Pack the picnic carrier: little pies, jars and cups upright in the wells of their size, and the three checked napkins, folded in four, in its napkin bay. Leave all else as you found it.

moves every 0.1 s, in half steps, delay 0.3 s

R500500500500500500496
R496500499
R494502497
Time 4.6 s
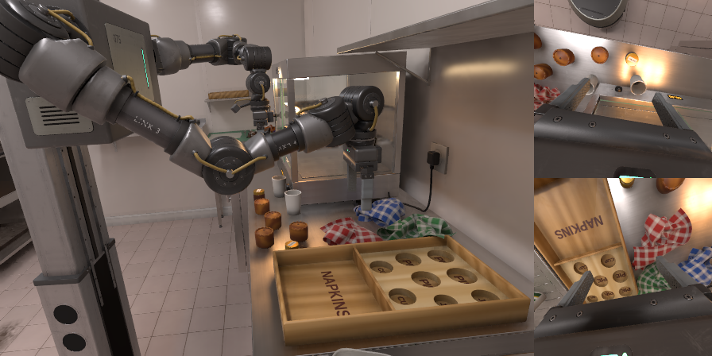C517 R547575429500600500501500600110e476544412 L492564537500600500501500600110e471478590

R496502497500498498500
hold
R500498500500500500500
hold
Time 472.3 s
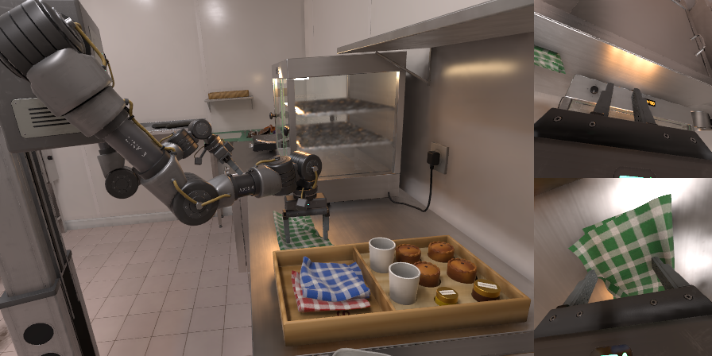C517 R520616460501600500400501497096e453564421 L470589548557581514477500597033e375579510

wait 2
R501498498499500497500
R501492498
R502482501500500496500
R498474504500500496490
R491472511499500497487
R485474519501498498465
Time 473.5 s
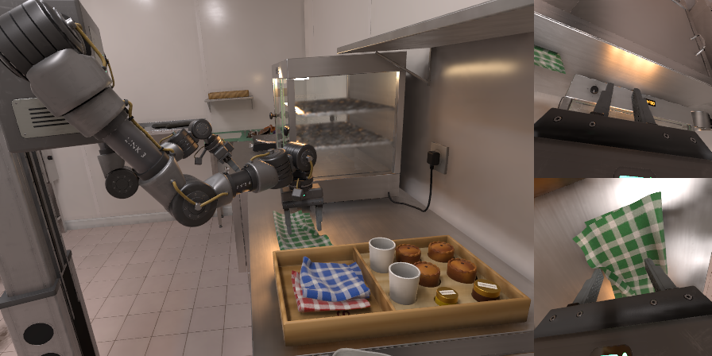C517 R518610463504600500400504497066e452565421 L470589548557581514477500597033e375579510

R479502539501494498500
R482508536500494500490
R484510537500494500500
R484512537501494498494
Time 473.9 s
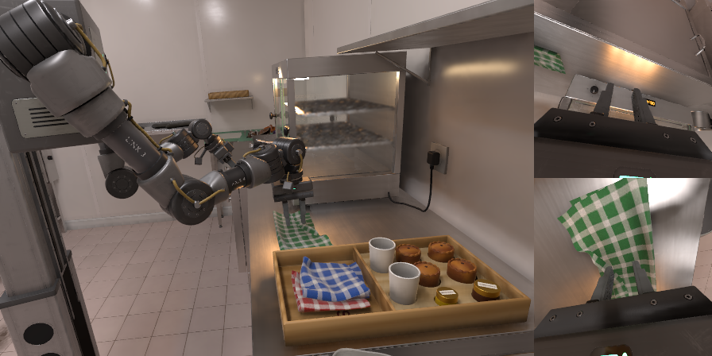C517 R513608471506600500400506493034e450565423 L470589548557581514477500597033e375579510

R485508531501494498500
R489506519
R496504511
hold
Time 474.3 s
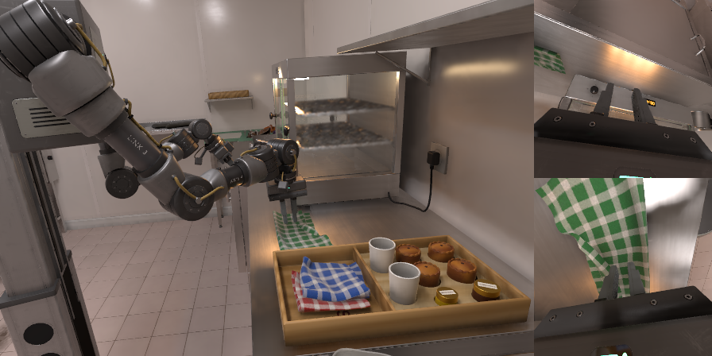C517 R510610479507600501401507489018e449564426 L470589548557581514477500597033e375579510

R500500500
hold
hold
hold
hold
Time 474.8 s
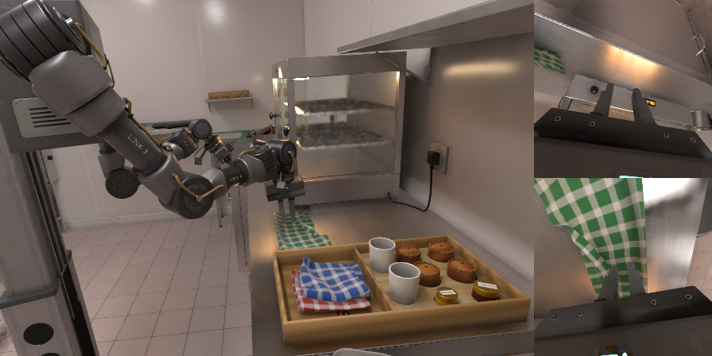C517 R509611481507600501401507488018e449564428 L470589548557581514477500597033e375579510

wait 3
R500502500
R500506500
R500512500500502500500
R500514500500504500500
R500516500499504502500
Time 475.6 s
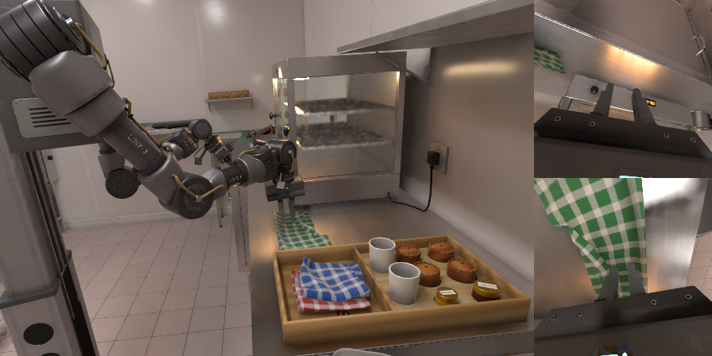C517 R509611481507600501401507488018e448564427 L470589548557581514477500597033e375579510

R500516500499504502500
R500514500
R502514501502502501500
R502512501502504501500
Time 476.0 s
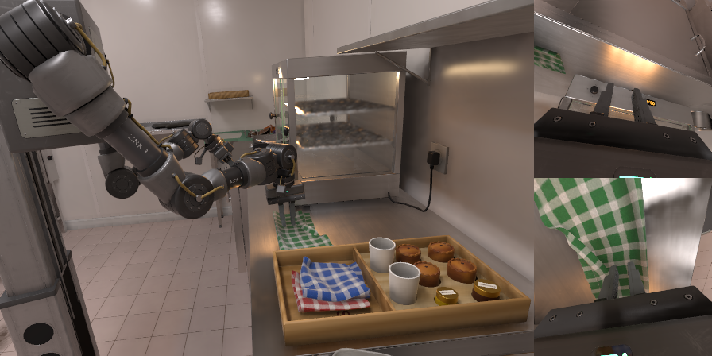C517 R509614481506600500401506490018e449564428 L470589548557581514477500597033e375579510

R500508500
hold
R500506500
hold
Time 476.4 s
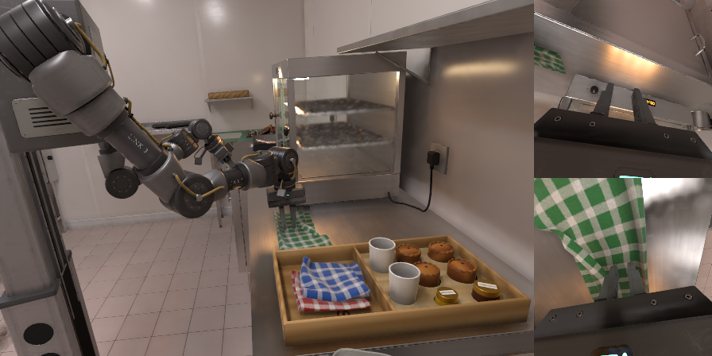C517 R509616481505600501400505493018e449564428 L470589548557581514477500597033e375579510

hold
R503506499499500502508
R506506501499500502516
R509506500499500502500
R507506499499500502512
R509506500
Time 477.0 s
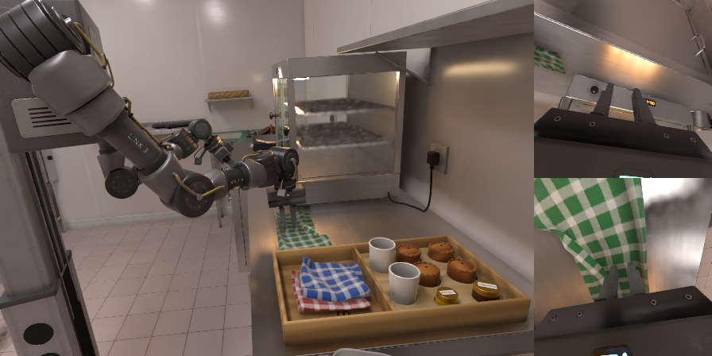C517 R509616481504600500400504493023e449563428 L470589548557581514477500597033e375579510

R509506500500500500508
R510506499500500500500
R510506499500500500508
R510506499
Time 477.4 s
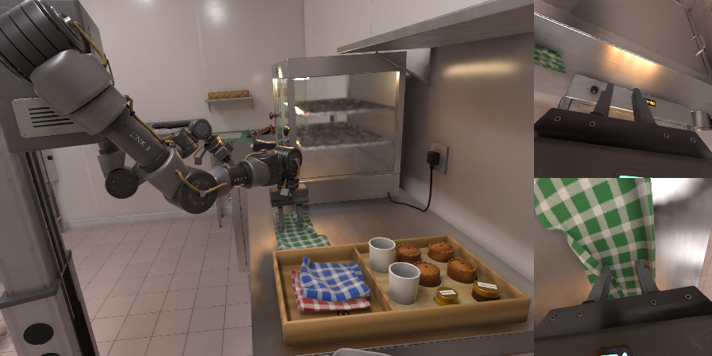C517 R511616481503600500400503493049e451562430 L470589548557581514477500597033e375579510

R510506499500500500508
R510506499
R510506499500500500508
R510506499
